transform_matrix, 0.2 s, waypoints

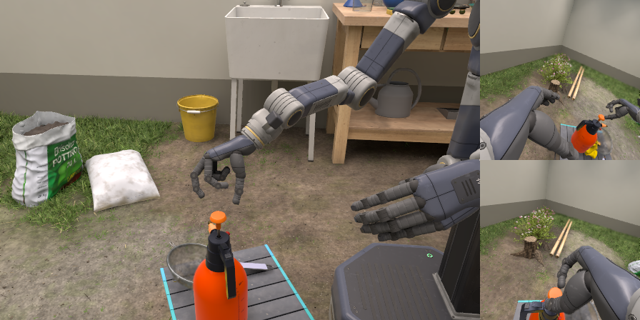R 579 236 710, 12 46 -88, 98 7 17, 36, tips 15 4 125, 19 32 95, 4 78 125, -9 33 67, -20 34 62. L 289 416 837, 58 -56 -59, -71 -71 -2, 96, tips 15 12 123, 21 -106 124, 4 -106 125, -13 -107 122, -28 -104 102. Camera 451 955 1165, 9 -89 -45, -99 -11 0
right matrix: -0.143 0.983 0.118 0.579 0.887 0.074 0.456 0.236 0.440 0.170 -0.882 0.710; gripper: 0.036; thumb: 0.015 0.004 0.125; index: 0.019 0.032 0.095; middle: 0.004 0.078 0.125; ring: -0.009 0.033 0.067; little: -0.020 0.034 0.062
left matrix: 0.411 -0.707 0.576 0.289 -0.430 -0.707 -0.561 0.416 0.804 -0.017 -0.595 0.837; gripper: 0.096; thumb: 0.015 0.012 0.123; index: 0.021 -0.106 0.124; middle: 0.004 -0.106 0.125; ring: -0.013 -0.107 0.122; little: -0.028 -0.104 0.102

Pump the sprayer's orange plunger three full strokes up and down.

right matrix: -0.140 0.983 0.121 0.579 0.886 0.070 0.458 0.236 0.442 0.171 -0.881 0.703; gripper: 0.035; thumb: 0.015 0.006 0.125; middle: 0.004 0.079 0.125; ring: -0.010 0.033 0.067; little: -0.019 0.034 0.062
left matrix: 0.410 -0.707 0.577 0.290 -0.431 -0.707 -0.560 0.416 0.804 -0.019 -0.595 0.837
